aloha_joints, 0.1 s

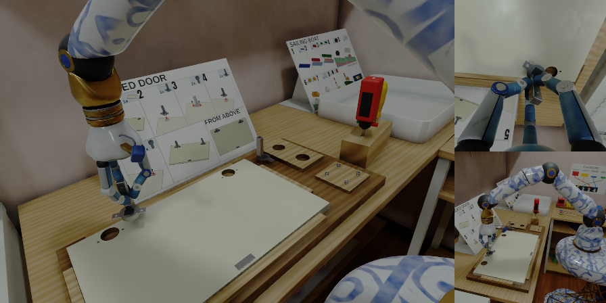R joints -7 45 13 78 -10 58 -43, 595 147 114, 0 1 -100, 43 90 1, 6, tips 0 -6 146, 12 8 146, -12 6 146. Torso joints 516. Base. Camera 136 256 416, 69 -54 -48, -65 -76 -9
[-0.126, 0.790, 0.221, 1.363, -0.171, 1.005, -0.748, 0.04, 0.000, -0.006, 0.146, 0.012, 0.008, 0.146, -0.012, 0.006, 0.146, 0.516, 0.000, 0.000, 0.000]

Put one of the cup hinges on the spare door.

[-0.145, 0.834, 0.258, 1.289, -0.211, 1.037, -0.870, 0.00, 0.000, -0.001, 0.143, 0.001, 0.003, 0.140, 0.001, 0.003, 0.140, 0.516, 0.000, 0.000, 0.000]
